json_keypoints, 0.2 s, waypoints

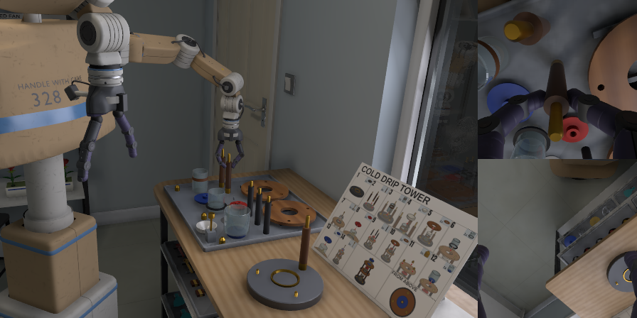R 366 -182 398, 0 0 -100, 0 100 0, 126, tips 0 -74 146, 0 74 147. L 272 621 121, 0 0 -100, 87 50 0, 15, tips 0 15 145, 0 -16 146. Base. Camera 882 -827 687, -35 88 -33, 92 38 5
{"right": {"points": [366.0, -182.3, 517.7, 365.8, -255.5, 397.8, 365.8, -109.4, 397.6], "thumb": [0.0, -74.4, 146.1], "index": [0.0, 73.6, 146.7]}, "left": {"points": [272.6, 621.4, 241.3, 287.5, 629.9, 121.3, 257.4, 612.8, 121.4], "thumb": [0.0, 15.1, 145.0], "index": [0.0, -16.1, 145.6]}, "base": [0.0, 0.0, 0.000]}

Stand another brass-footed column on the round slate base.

{"right": {"points": [365.9, -182.6, 517.7, 365.8, -255.7, 397.7, 365.9, -109.6, 397.7]}, "left": {"points": [274.3, 618.6, 268.3, 283.5, 623.8, 148.3, 265.3, 613.7, 148.3], "thumb": [0.0, -9.1, 132.1], "index": [0.0, 20.4, 123.7]}, "base": [-0.5, 0.5, 0.000]}
